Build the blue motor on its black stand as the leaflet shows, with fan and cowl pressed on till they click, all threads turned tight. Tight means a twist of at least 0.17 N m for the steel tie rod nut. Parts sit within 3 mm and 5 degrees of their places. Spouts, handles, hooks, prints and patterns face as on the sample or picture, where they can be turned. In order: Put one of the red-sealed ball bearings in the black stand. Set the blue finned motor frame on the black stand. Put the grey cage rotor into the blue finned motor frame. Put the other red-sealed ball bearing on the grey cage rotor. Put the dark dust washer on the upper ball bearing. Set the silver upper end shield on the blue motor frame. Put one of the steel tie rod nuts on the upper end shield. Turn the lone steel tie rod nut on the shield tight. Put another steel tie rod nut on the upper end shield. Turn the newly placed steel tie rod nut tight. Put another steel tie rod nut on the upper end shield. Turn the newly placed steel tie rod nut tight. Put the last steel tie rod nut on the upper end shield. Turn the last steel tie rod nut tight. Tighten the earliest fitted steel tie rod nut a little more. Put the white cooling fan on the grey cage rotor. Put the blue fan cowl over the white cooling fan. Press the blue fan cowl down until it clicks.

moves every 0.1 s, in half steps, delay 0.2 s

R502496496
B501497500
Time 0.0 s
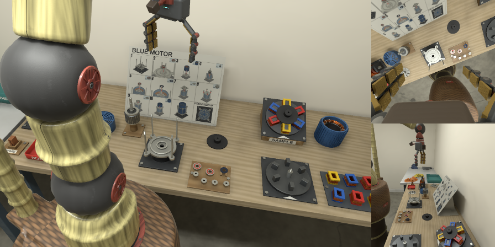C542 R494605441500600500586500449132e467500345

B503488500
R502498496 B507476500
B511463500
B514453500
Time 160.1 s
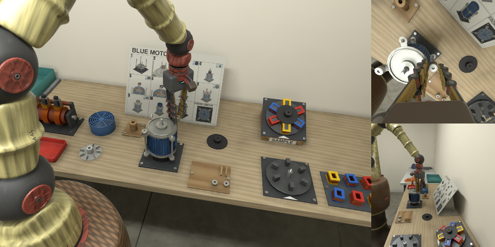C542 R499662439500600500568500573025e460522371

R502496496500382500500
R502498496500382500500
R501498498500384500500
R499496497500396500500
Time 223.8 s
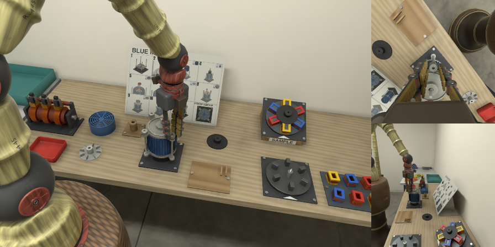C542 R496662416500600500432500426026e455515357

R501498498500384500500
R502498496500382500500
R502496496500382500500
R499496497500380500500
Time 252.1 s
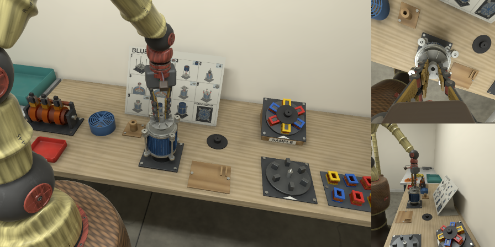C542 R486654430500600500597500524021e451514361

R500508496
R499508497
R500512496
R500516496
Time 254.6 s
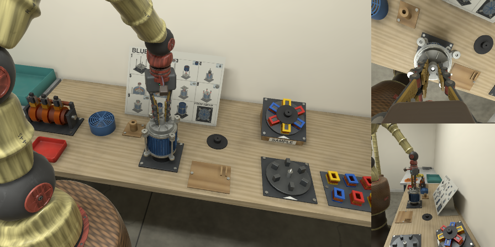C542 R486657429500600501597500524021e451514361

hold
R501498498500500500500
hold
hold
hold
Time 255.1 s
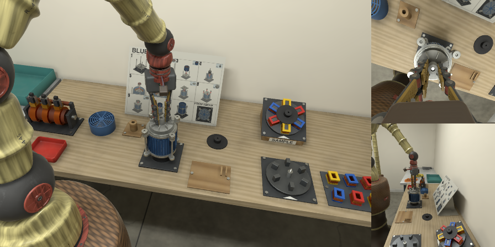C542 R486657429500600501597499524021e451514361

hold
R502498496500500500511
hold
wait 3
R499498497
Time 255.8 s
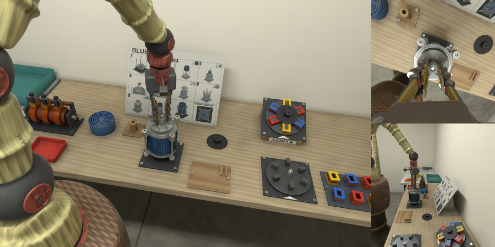C542 R486657429500600501597499524023e451514361

hold
hold
R499492497
R499478497
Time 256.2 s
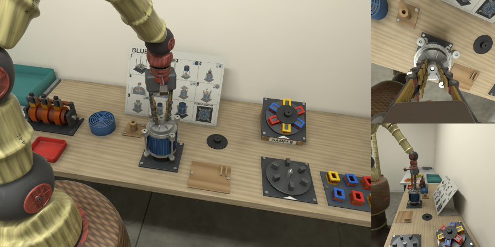C542 R486657429500600501597499524031e451514361

R494458499499502502540
R486442504499504502540
R466444516500506500540
R439458533500508500540
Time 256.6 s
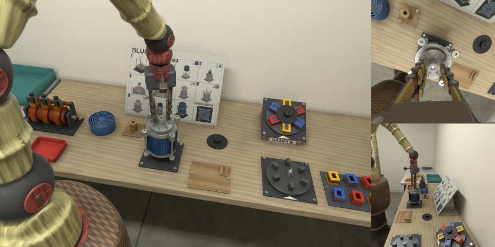C542 R485652430500600501597500523032e449512358

R416474548500510500540
R403488555499512502540
R400496555499512502540
R401498554502512501540
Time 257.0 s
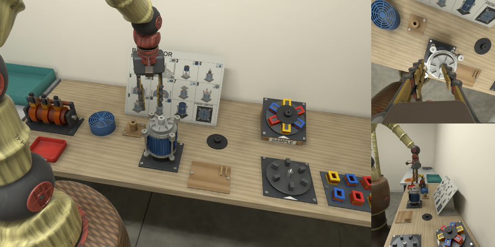C542 R472644437501600500599499517050e443511359

R402498552502512501540
R402496552501512503540
R403496555501510503540
R403498555501510503536
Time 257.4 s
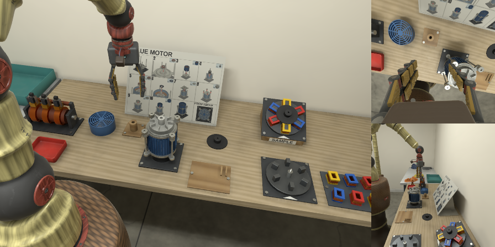C542 R452644449501600500600499508085e436512366

R402502552501512503500
R401504554502512501500
R414522547502512501500
R436556536501510503500
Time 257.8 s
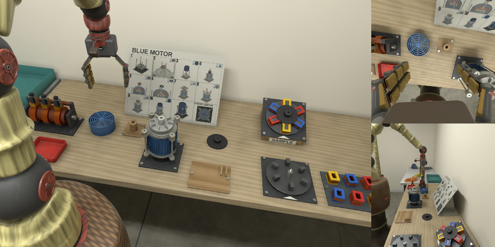C542 R434644459501600500600499501116e431515372

R465590520501510503500
R487608507501512503500
R498606499502512501500
R503600495502510501500
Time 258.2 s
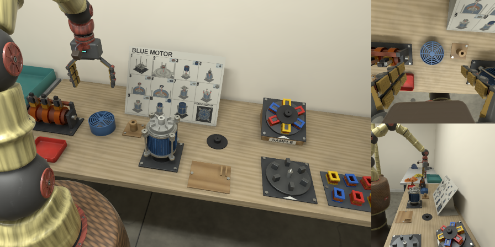C542 R420658467501600499600499492126e425524385

R502586496504508502500
R502570496
R502548496
R502530496
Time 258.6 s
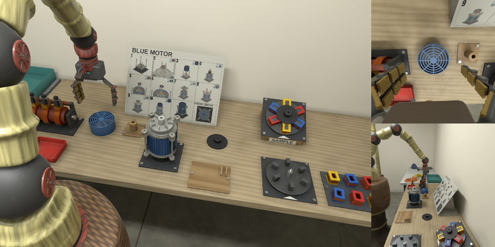C542 R419677467500600500599500485126e425533394

R502514496
R501504498
hold
hold
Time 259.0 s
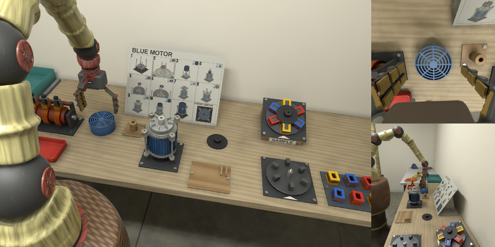C542 R420683467500600500599500485126e425536396

hold
R502506496500502500500
R503518495
R502538492500504500500
R501550494
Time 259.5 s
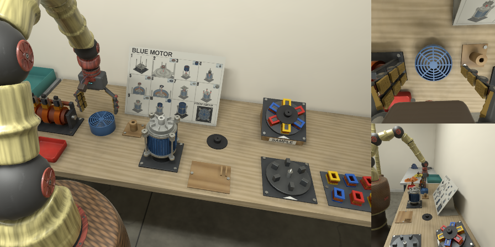C542 R420685467500600500599500485126e425537397

R500550496
R501538498
R501522498
R502514496
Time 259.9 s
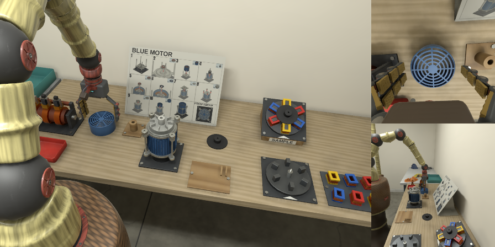C542 R420694466500600500599500483126e425542400

hold
R501500498
hold
R499496497500500500469
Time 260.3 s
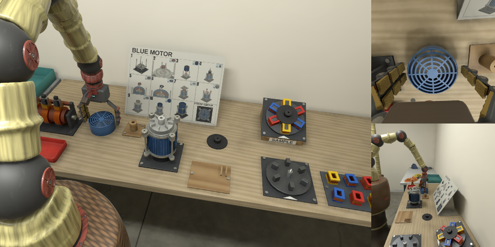C542 R420698466500600500599500483126e425545402

hold
hold
hold
hold
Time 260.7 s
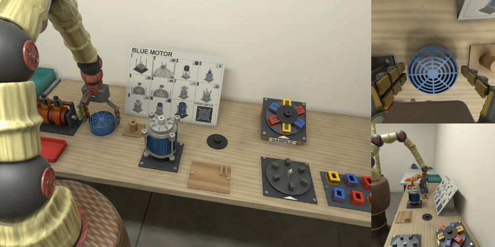C542 R420698466500600500599500483124e425545402

hold
hold
hold
hold
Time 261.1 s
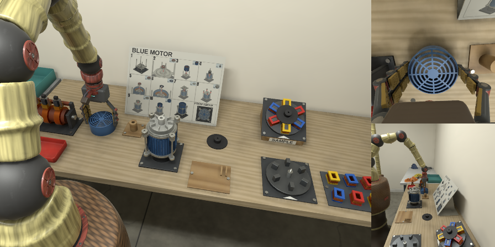C542 R420698466500600500599500483106e425545402

hold
hold
hold
hold
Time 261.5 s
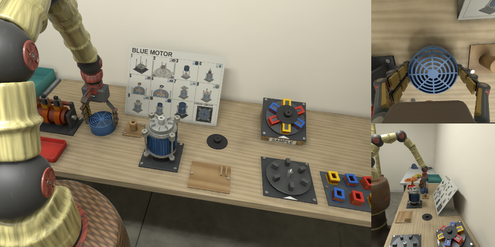C542 R420698466500600500599500483105e425545402

hold
R501488498
R502474496
R501450498
R500428496
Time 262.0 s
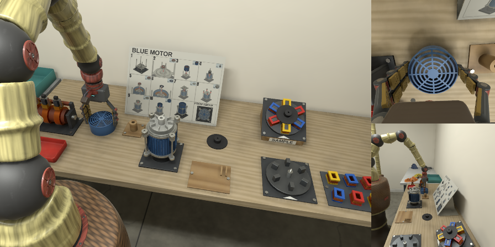C542 R420696466500600500599500483105e425543401

R499404497
R499390497
R501382498
R502382496
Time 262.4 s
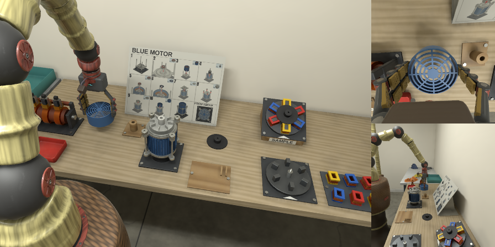C542 R420679466500600501599500483105e425533393

R505382496
R512386490
R536398479498498499500
R562418465
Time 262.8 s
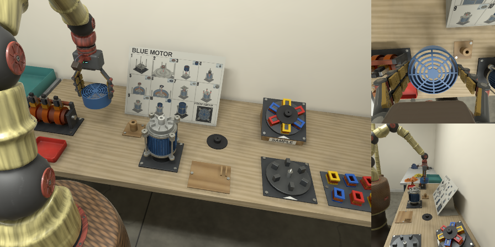C542 R421656466500600501599500483105e426522382

R584450452
R595476444
R600492440
R600496440
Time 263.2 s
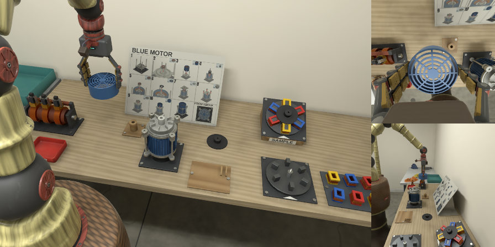C542 R436645457499600501599501484105e432514371

R601498438
R602498441
R602498441
R602498441
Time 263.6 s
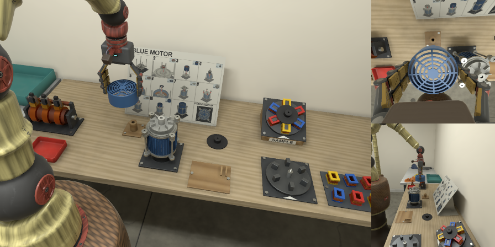C542 R456645446499600501599501484105e439512363

R602498441499498497500
R599500442
R588514450
R569530460
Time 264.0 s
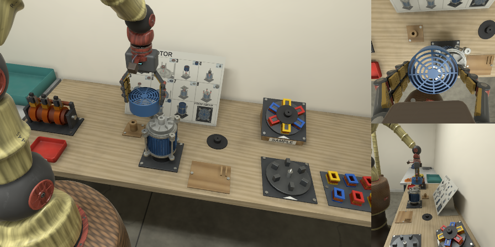C542 R476645435499600500599501485105e445510357

R541544474
R518546487
R505538496
R501524498
